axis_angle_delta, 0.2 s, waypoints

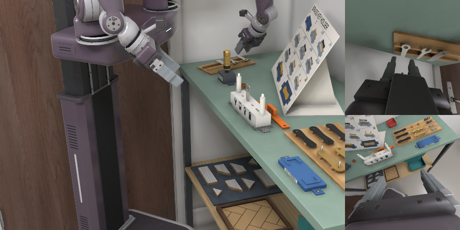R 326 -210 229, 58 40 -71, 54 -84 -3, 94. L 228 544 58, -55 32 -77, -52 -85 2, 36. Base. Camera 976 -1381 737, -45 79 -43, 88 48 -4

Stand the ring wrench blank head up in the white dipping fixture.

right position: 0.0 0.0 0.0
left position: 0.0 -0.1 -0.6
base: 0.0 0.0 0.0
